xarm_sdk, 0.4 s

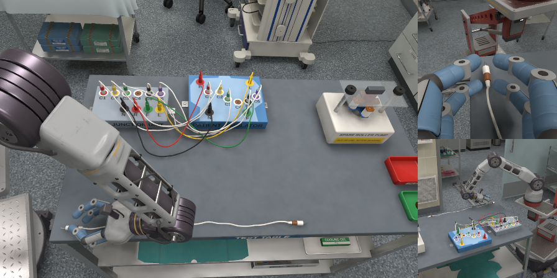R 544 -281 42, -85 38 -37, 41 91 1, 13, tips 18 -14 147, 18 15 147, -18 15 147, -18 -15 146. Base. Camera 705 -570 767, 25 49 -84, 93 -35 8
arm.set_servo_cartesian([544.3, -281.0, 42.4, 179.2, -68.1, 156.6])
arm.set_gripper_position(88)
arm.move_thumb(18.3, -14.5, 146.6)
arm.move_index(18.4, 14.5, 146.6)
arm.move_middle(-18.4, 14.5, 146.6)
arm.move_ring(-18.4, -14.8, 146.3)
base.move(0.0, 0.0, 0.0)

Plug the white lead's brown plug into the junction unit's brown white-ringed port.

arm.set_servo_cartesian([535.9, -276.7, 40.4, 179.0, -68.1, 157.7])
arm.set_gripper_position(89)
arm.move_index(18.4, 14.3, 146.8)
arm.move_middle(-18.4, 14.6, 147.1)
arm.move_ring(-18.4, -15.3, 146.6)
